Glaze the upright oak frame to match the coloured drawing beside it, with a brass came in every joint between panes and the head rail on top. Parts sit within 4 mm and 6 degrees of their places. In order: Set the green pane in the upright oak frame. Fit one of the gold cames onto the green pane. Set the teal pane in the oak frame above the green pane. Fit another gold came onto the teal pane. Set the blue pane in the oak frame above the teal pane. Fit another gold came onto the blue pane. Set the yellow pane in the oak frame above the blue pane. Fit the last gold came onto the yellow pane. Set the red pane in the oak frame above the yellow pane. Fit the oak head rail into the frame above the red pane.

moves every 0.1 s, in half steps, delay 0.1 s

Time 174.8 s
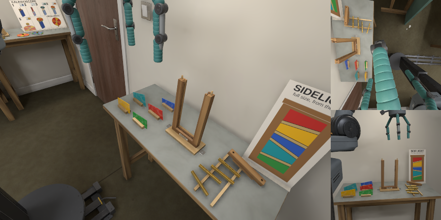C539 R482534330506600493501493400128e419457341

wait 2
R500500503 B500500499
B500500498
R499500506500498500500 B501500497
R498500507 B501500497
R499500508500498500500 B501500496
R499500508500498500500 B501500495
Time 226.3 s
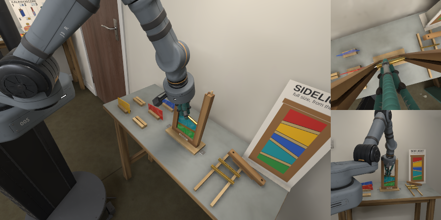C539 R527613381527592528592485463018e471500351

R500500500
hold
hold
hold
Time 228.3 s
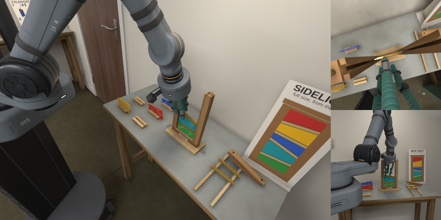C539 R521607376525593526592485463029e465494348

R409486526470498530500
R418492557464498532506
R443496583469500526500
R468500604480500517500
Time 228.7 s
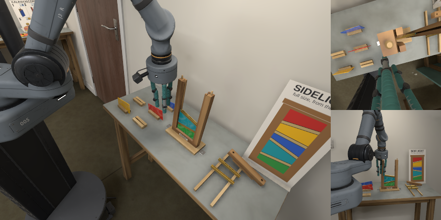C539 R503604384506600506594497467035e458489362

R488508614490498510503
R504512618497498502504
R515516616499498496500
R526518613497498492500
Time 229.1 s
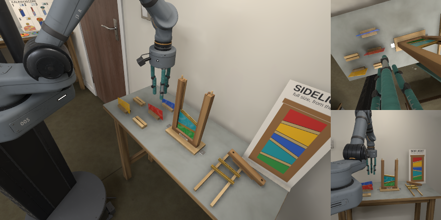C539 R501605408500600499595500467039e461495381

R532524609492498489500
R538532604488498487500
R538544589488498487500
R536550571490498490500
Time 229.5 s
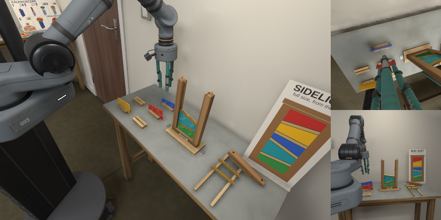C539 R508611431507599491595490469039e464506402

R529548541494498492500
R519540518
R509522506
R504506499502500499500
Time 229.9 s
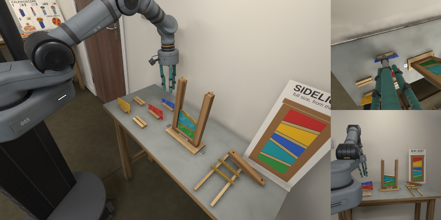C539 R513621439511598487594485471039e467520413

R502500499
hold
R500502500
R497520490
R494540479500498500500
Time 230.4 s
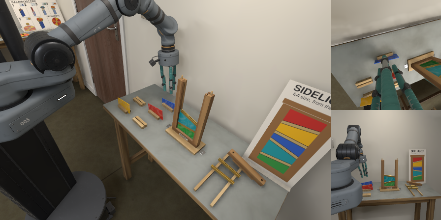C539 R513621439512599487594485470039e467520413

R496548478
R497548480
R501544484
R501538492500500500468
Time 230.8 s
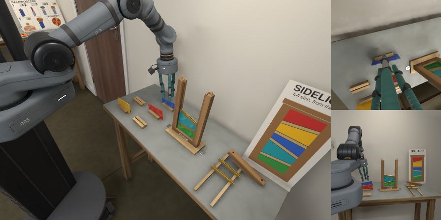C539 R513631435512598487595485471039e469523413

R503522498
R502508499
hold
R500500500
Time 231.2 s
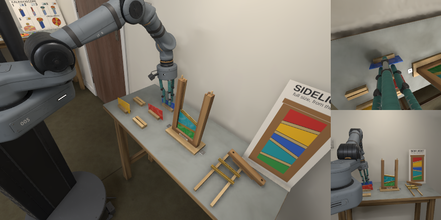C539 R513637434512598487595485471027e470526413

hold
hold
hold
R499484498500500500497
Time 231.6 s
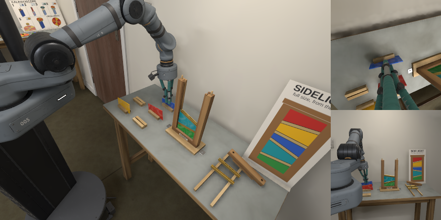C539 R513637434512598487595485471008e471526413

R501466494
R505448484502498499500
R510436470505498496500
R515418461516500491500
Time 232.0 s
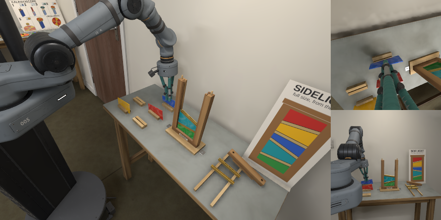C539 R513630432512598488595485472008e469521410

R517402457522498486500
R517396452524498482500
R517396452522498483500
R519398448513500490500
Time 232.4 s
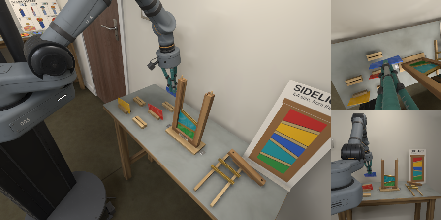C539 R517610423523597503593479471007e463501393

R519398446505500496500
R519400446
R519402443497500502500
R519406436493500510500
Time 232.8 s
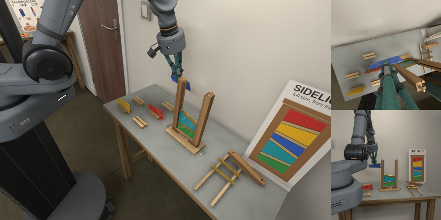C539 R521587411529595510592475469007e455490377

R521410432490502517500
R521424432490502523500
R521436432491500527500e564534502
R520450430493500528500e577546502
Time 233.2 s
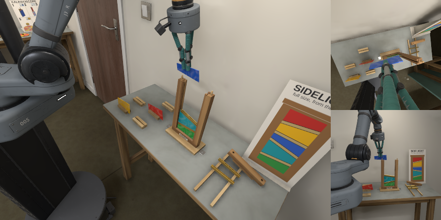C539 R525567397518598504594484470007e458490370

R522468426495500524500e582556488
R521488429495500516500e569552478
R517506447e539530478
R508512471500500503500e516510485
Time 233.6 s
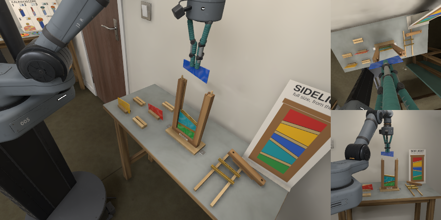C539 R530559381502600501596498471007e473500367

R501508492e508502494
Re503500500
hold
hold
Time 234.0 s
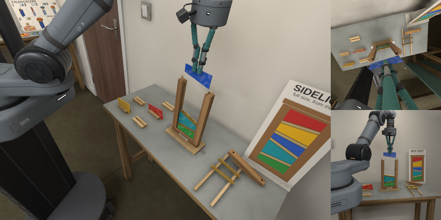C539 R531561377500600501596500471007e475502365

R504512502498500501500
R505524504497500502500
R505530504
R502526503
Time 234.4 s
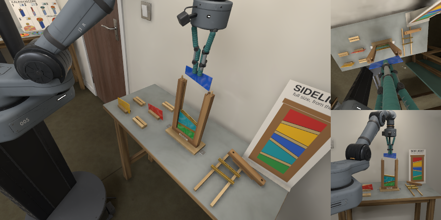C539 R531563377499600499596500471007e476503366

R500524500
R499524498
R500526500
R500530500
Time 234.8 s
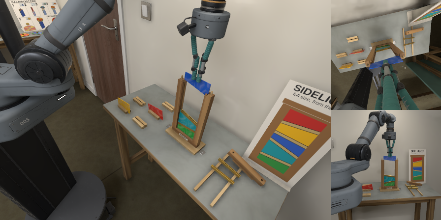C539 R531569378499600499596500471007e475502366

R500542497
R500554497
R500560497
R502562499
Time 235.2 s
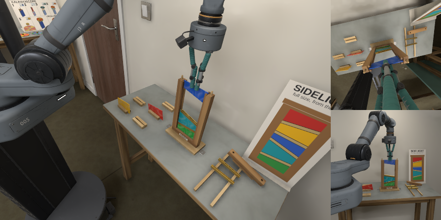C539 R531579378499600499596501471007e475502366

R502564499
R500564497
R500562497
R500558497
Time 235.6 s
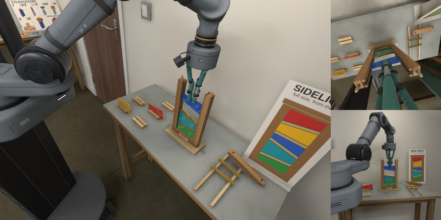C539 R531593378499600499596501471007e476504366

R500544497500502500500
R500530497
R500522497
R500516497
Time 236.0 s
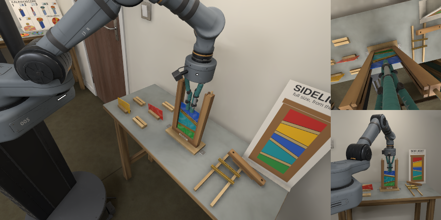C539 R531603378499600499596501470007e479506366

R500510497
hold
hold
R500504497498500501518
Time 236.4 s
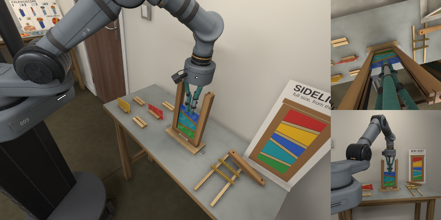C539 R531605378499600500595500470007e479507366

R500502497
hold
R500500500500500500500
hold
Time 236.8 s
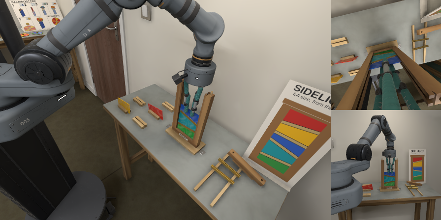C539 R531605377499600499595501470023e479507366

R498496501
R500490500
R500484500
R500480500
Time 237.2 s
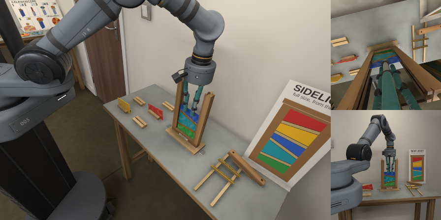C539 R531604377499600499595501470026e479507366

R500482500
R500490500
hold
hold
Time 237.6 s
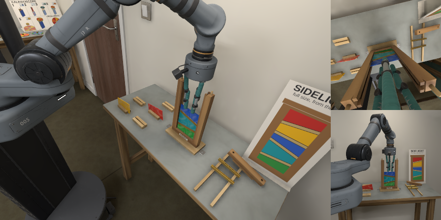C539 R531601377499600499596501470026e478506366

R485494484
R474490462501500494500
R471490429502502483500e447442460
R479494403503504470503
